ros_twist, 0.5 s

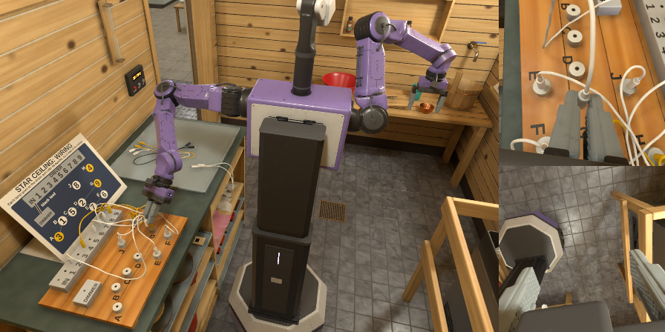R 348 -472 361, 0 0 -100, 0 -100 0, 94. L -312 446 145, -64 18 -74, 27 96 1, 11. Base. Camera -1019 -87 1023, 76 19 -62, 24 -97 1

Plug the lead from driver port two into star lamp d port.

right_twist: {linear: {x: 0.000, y: 0.000, z: 0.000}, angular: {x: 0.00, y: 0.00, z: 0.00}}
right_gripper: {position: 0.094}
left_twist: {linear: {x: -0.011, y: -0.002, z: -0.029}, angular: {x: 0.02, y: 0.06, z: 0.00}}
left_gripper: {position: 0.000}
cmd_vel: {linear: {x: 0.000, y: 0.000}, angular: {z: 0.000}}
